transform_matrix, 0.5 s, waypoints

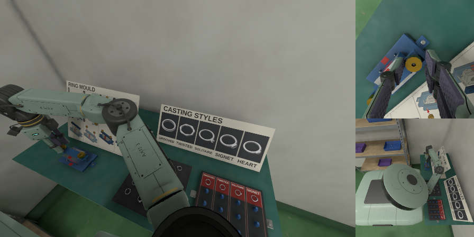R 365 632 878, 1 0 -100, 73 68 0, 34. Base. Head 20 42. Camera 235 29 1334, 70 25 -67, 34 -94 0
matrix: -0.680 0.733 0.006 0.365 0.733 0.680 -0.001 0.632 -0.005 0.003 -1.000 0.878; gripper: 0.034
base: 0.000 0.000 0.000
head: 0.349 0.731

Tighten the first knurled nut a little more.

matrix: -0.681 0.732 0.007 0.365 0.732 0.681 0.000 0.622 -0.005 0.005 -1.000 0.903; gripper: 0.040
head: 0.346 0.730
